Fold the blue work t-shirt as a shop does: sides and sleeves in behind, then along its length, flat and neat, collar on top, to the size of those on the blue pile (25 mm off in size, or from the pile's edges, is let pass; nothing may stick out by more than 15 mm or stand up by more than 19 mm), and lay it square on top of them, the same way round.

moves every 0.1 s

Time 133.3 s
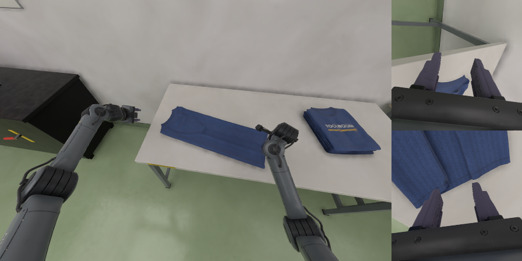C554 R598658336516595526551469580050e590638243 L409655391510575565512434574051e399597272 E500554

R517500488500503500500 B500500517
R516500489500503500500 B500500516
R515501490500503500500 B500500515
R513500491500503499500 B500500513
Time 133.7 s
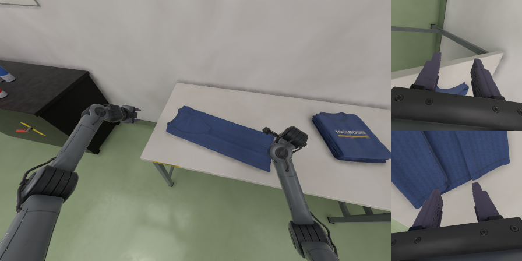C554 R604658331518595526555469578050e593639239 L409655391510575565512434574051e398597272 E500554

R511500491 B500500512
R509500493499502500500 B500500510
R508500494 B500500508
R507500495500501500500 B500500507
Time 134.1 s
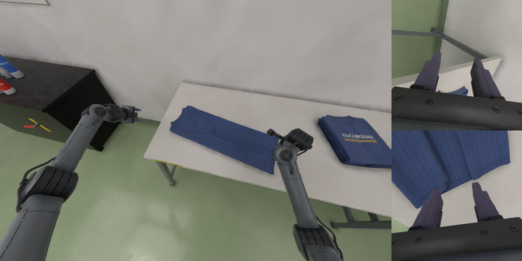C554 R608658328519595525557469577050e596639237 L409655391510575565512434574051e398597272 E500554

R505500496500501500500 B500500505
R503500498500501500500 B500500503
hold
hold
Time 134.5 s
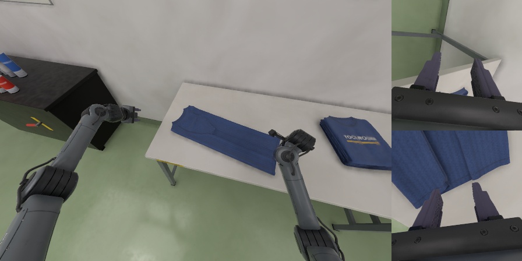C554 R609658327519595524557469576050e596639236 L409655391510575565512434574051e398597271 E500554

hold
hold
R509500501501502499500
R519500502502504498496
R524500502502504497500
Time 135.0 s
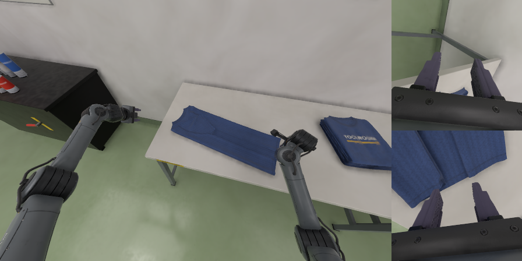C554 R612658327520595525559468574050e597639237 L409655391510575565512434574051e398597271 E500554

R526500502503505496493
R529500503503506495500
R531500503503506495495
R533500503504507495500
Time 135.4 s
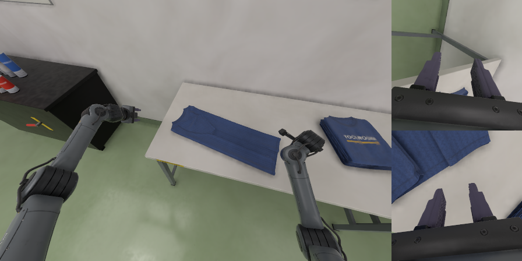C554 R626658329529592527563460567040e598638237 L409655391510575565512434574051e398597272 E500554

R534501503504507495497
R535501502504507495500
R536501502504508494497
R537501503504508494500
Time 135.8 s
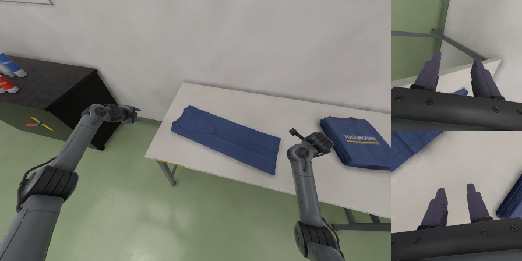C554 R640659330537588529566453559034e596638239 L409655391510575565512434574051e398597271 E500554

R537501503505508494496
R537501502505508494500
R536501501505509494497
R536501501505509493500
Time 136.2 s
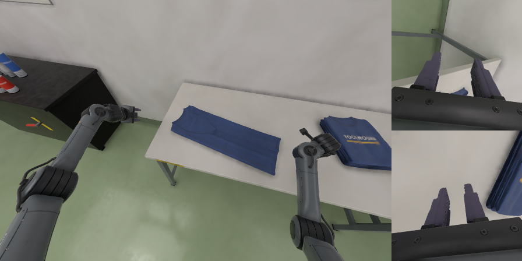C554 R658659331550582529569443545027e594637243 L409655391510575565512434574051e398597271 E500554

R536502502504509493496
R535502502504508494500
R534502501505508494497
R533503500505508494500
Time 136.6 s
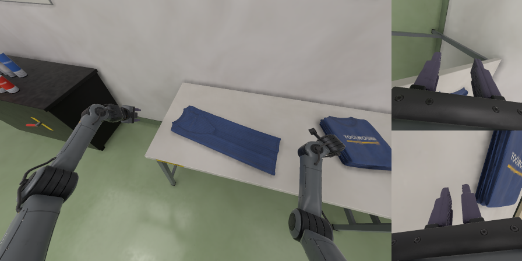C554 R672660331559576527568435534020e593634247 L409655391510575565512434574051e398597271 E500554

R531503500504507494494e507492506
R530505500502504496500e509492505
R529509500501502499495e509491506
R525515500e508491506
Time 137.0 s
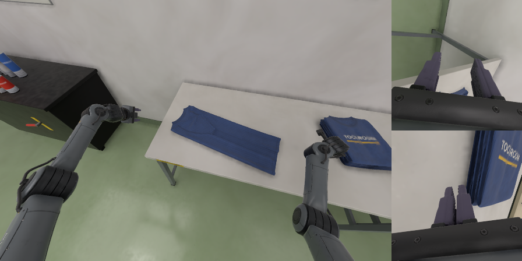C554 R687663331566571524567430525008e597630250 L409655391510575565512434574051e398597272 E500554

R523517499
R521519499
R519518500500499500492
R516516499
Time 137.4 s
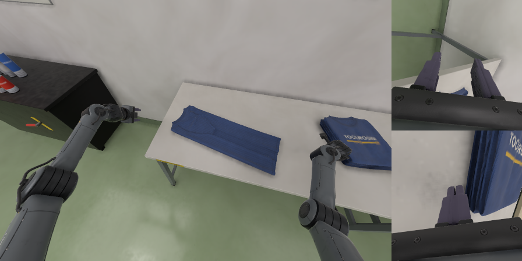C554 R696671331566571525567430525000e601625253 L409654391510575565512434574051e398597271 E500554

R513514499
R508509499
hold
hold
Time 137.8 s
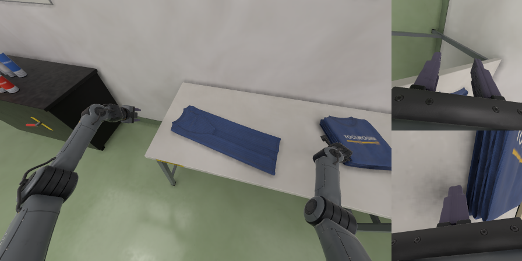C554 R700675331566571525566430525000e603622254 L409654391510575565512434574051e398597271 E500554

hold
E498500
E481500
E451500
E418500
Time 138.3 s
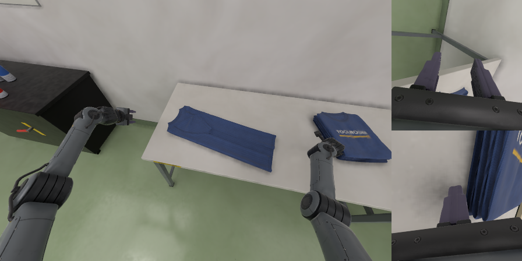C554 R692675345564571530564430530000e601622261 L397654384506575565507434575051e395597264 E496554

E395500
E389500
E403500
E433500
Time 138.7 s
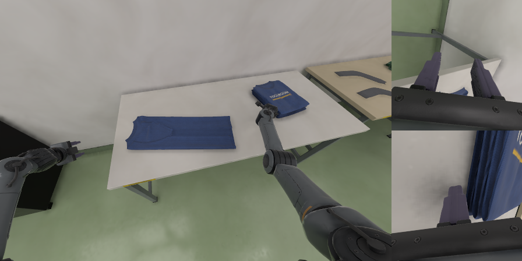C554 R623675418544571555545430555000e578622303 L341654324476575561473434570051e392597215 E470554

hold
hold
hold
hold
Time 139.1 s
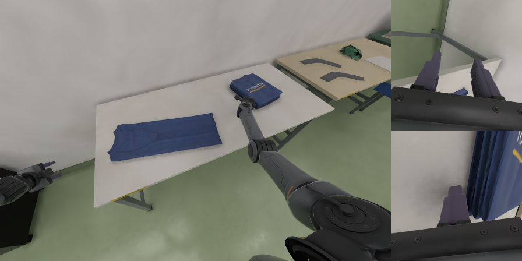C554 R599675432537571560538430560000e568622312 L331654304469575558465434567051e395597202 E463554

hold
hold
R503500502
R506500504
R509500506
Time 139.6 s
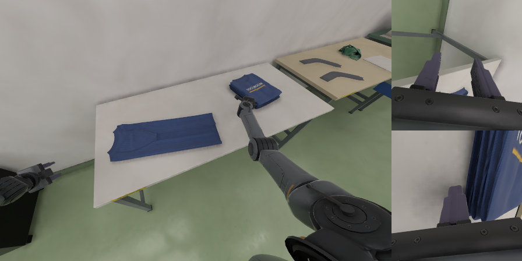C554 R601675433537571560538430560000e569621313 L331654303469575558465434567051e395597202 E463554

R510500507
R509501505
R506501504
R503501502
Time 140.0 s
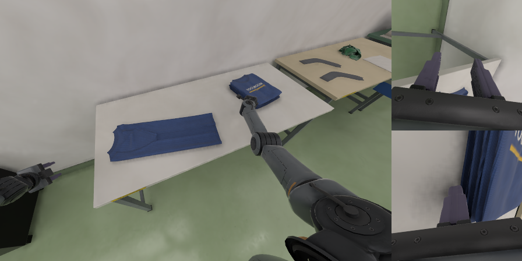C554 R604676435537571560538430560000e571616316 L331654303469575558465434567051e395597202 E463554

R501500501
hold
hold
R501500501
R503500502
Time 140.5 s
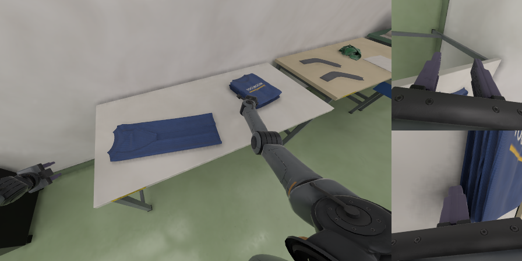C554 R605676435537571560538430560000e571615317 L331654303469575558465434567051e395597202 E463554

R503499502
R503500501
hold
hold
hold
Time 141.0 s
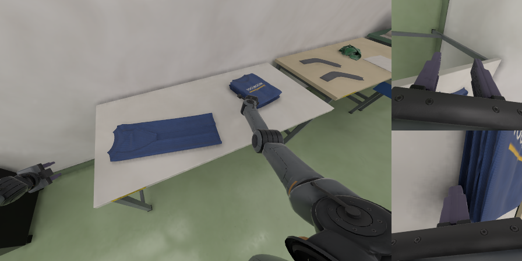C554 R606676436537571560538430560000e572614318 L331654303469575558465434567051e395597202 E463554

R501500501
R503500502
R503499502
R503499502
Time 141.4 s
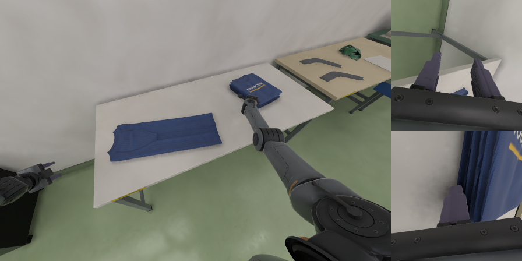C554 R606676436537571560538430560000e572612319 L331654303469575558465434567051e395597202 E463554

hold
hold
hold
R501499501
R502499502
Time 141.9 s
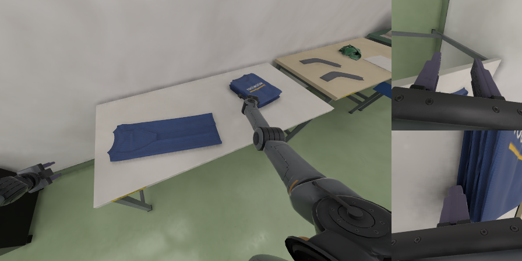C554 R607676436537571560538430560000e573611319 L331654303469575558465434567051e395597202 E463554

R503499503
R503499503
hold
R500500500
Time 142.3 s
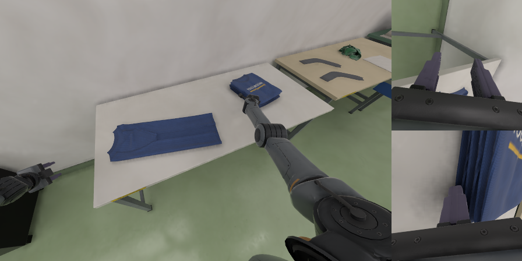C554 R608676437537571560538430560000e573608321 L331654303469575558465434567051e395597202 E463554

hold
hold
R501500501
R502500502
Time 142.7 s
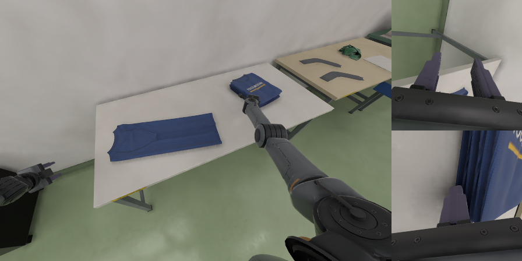C554 R608676437537571560538430560000e573607321 L331654303469575558465434567051e395597202 E463554

R503500502e504492503
R503500502e504496501
Re502497501
R501500500
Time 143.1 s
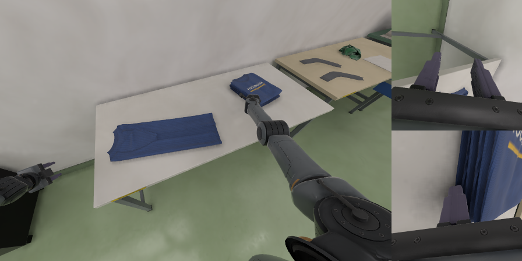C554 R609676438537571560538430560000e575605322 L331655303469575558465434567051e395597202 E463554

hold
hold
R494496497501500500510
R490492492500500500508
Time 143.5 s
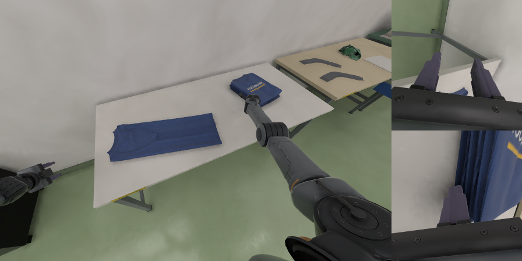C554 R608675438537571560538429560000e574609320 L331655304469575558464434566051e394597201 E463554

R488492486
R486489486500500499510
R484489484
R481489483500500500512
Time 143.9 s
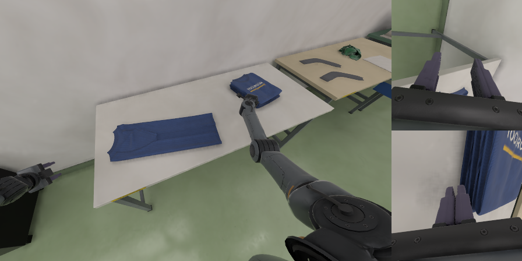C554 R603671432537571560537429560006e570624310 L331654303469575558465434567051e395597202 E463554

R479490481498497501500
R477491480495494502521
R477491478493492503500
R476491477492491503509
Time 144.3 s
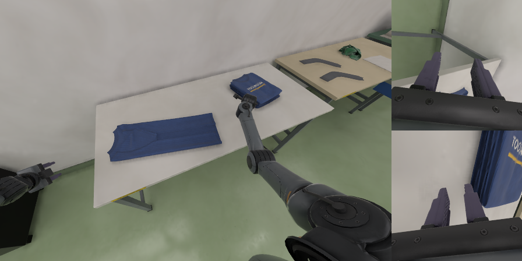C554 R592666422531575558535434567027e569632303 L331654303469575558465434567051e395597202 E463554

R474492476491491503500
R473491475491491503509
R472492474491490503500
R471493473491490503509
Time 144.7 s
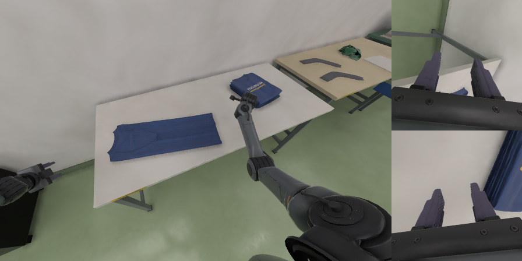C554 R580662411519583552527445579045e569637297 L331654304469575558465434567051e395597202 E463554

R471495473491490503500
R471496474491490503509
R471497475491491503500
R470499475491491502506
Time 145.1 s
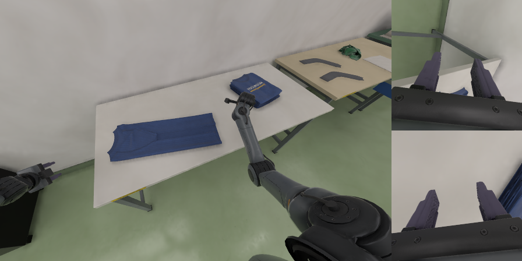C554 R567660399509590543517457589063e571639294 L331654303469575558465434567051e395597202 E463554

R471501476492491501500
R471503476492491500507
R471504477492491500500
R472504479493492500505
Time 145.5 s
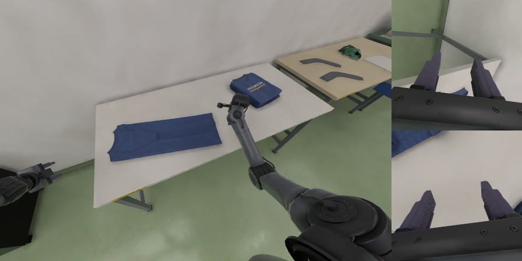C554 R554661388503594533504467594076e571641291 L331655303469575558465434567051e395597202 E463554

R473505479493492500500
R474506480493492500505
R475507481494493500500
R476507482494494500504
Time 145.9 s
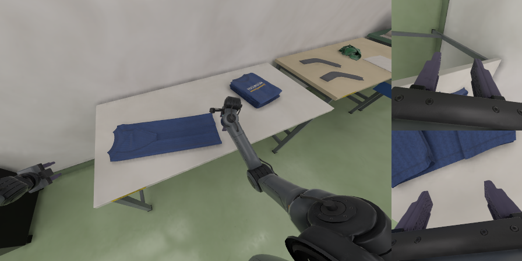C554 R544663381500597525494475597086e569642290 L331655303469575558465434567051e395597202 E463554

R478507484494494500500
R480507486495494501504
R482507487496495501500
R484506488496496500500
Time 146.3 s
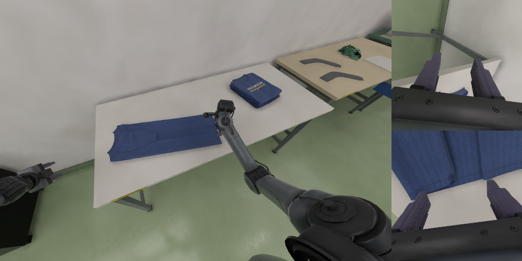C554 R534666373498599516485484597094e566643288 L331654304469575558465434567051e395597202 E463554

R490504493497497500500
hold
R500500500
hold
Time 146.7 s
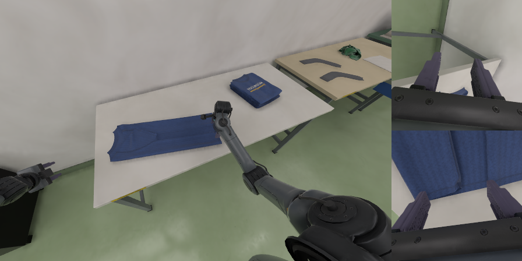C554 R531667371497599513482486597094e565643288 L331655304469575558465434567051e395597202 E463554

hold
R498500500 B500500499
R497500500 B500500498
R495500500500499500500 B500500496
R492500500500498500500 B500500493
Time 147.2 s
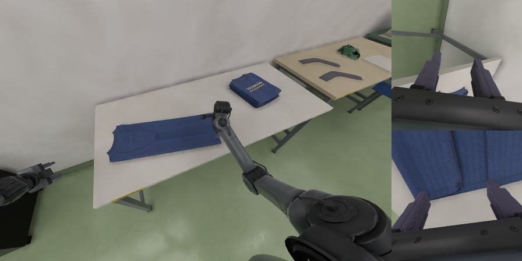C554 R530667371497599513482486597094e564643288 L331654303469575558465434567051e395597202 E463554

R489500501500498500500 B500500491
R487500501500498500500 B500500490
R486500500500498500500 B500500488
R484500500500497500500 B500500486
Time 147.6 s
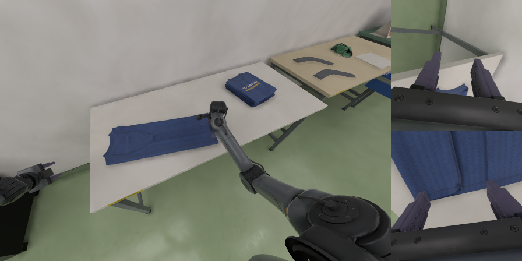C554 R525667371497599513479486597094e562642289 L331654304469575558465434567051e395597202 E463554

R482499500500497500500 B500500484
R480499500500497500500 B500500483
R478500499500496500500 B500500482
R476500499500496500500 B500500481
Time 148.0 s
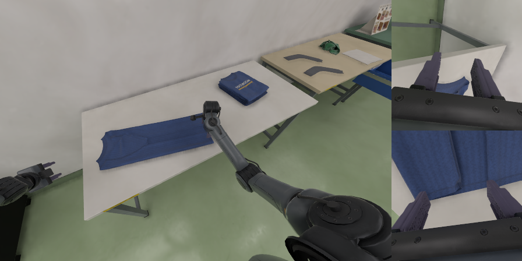C554 R515667371496599513473486595094e557641290 L331655304469575558465434567051e395597202 E463554

R475500498500496500500 B500500479
R474500498501496500500 B500500478
R474500497501495500500 B500500478
R474500496500495500500 B500500477
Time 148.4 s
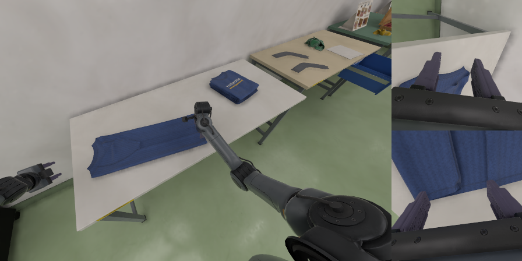C554 R506667370496599513468486594094e552639291 L331654304469575558465434567051e395597203 E463554

R472500496500496500500 B500500476
R472500496500496500500 B500500476
R473499495500495501500 B500500477
R473500495500495500500 B500500477
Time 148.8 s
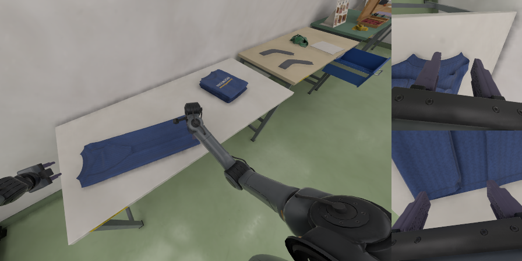C554 R492667368494599513461486591094e544637291 L331654304469575558465434567051e395597202 E463554

R473500494500495500500 B500500477
R474500494500495500500 B500500477
R475500494500496500500 B500500478
R476500493500496500500 B500500478
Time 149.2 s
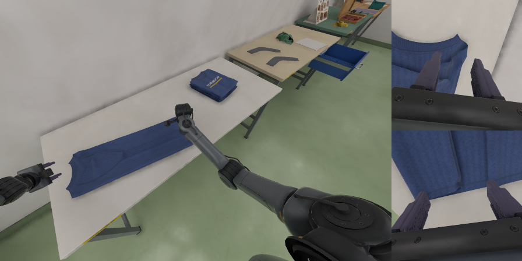C554 R480667366494599512454486588094e537634291 L331654304469575558465434567051e395597202 E463554

R476500493500496500500 B500500479
R478500494500496500500 B500500481
R480500494500496501500 B500500482
R481500493500497501500 B500500483
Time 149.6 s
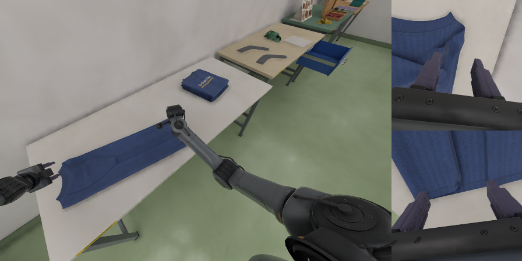C554 R470667363493599512449486585094e531632291 L331654304469575558465434567051e395597202 E463554

R484500494500498500500 B500500485
R485499495500497500500 B500500487
R487500495 B500500488
R489500496500498500500 B500500490
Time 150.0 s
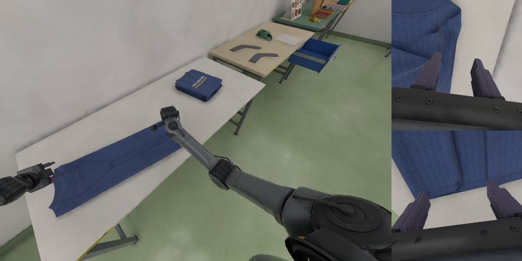C554 R464667360492599512446486583094e527630290 L331654304469575558465434567051e395597202 E463554

R491500496 B500500492
R493500497500499500500 B500500494
R496500498500499500500 B500500496
hold
